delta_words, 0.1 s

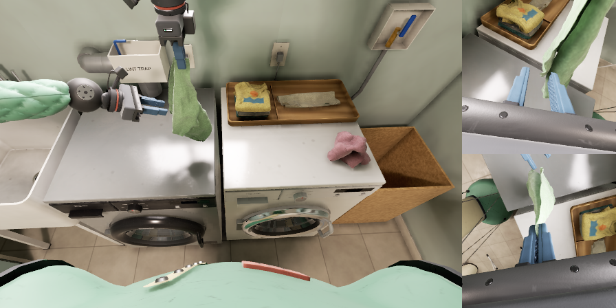R -122 330 494, 0 100 -1, 0 1 100, 2. L -222 506 515, 79 53 32, 38 0 -93, 29. Base. Head 0 56. Camera 723, 0 83 55, 100 0 0

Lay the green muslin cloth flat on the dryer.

R right 0 open 3 L right 5 down 4 away 3 B500500500
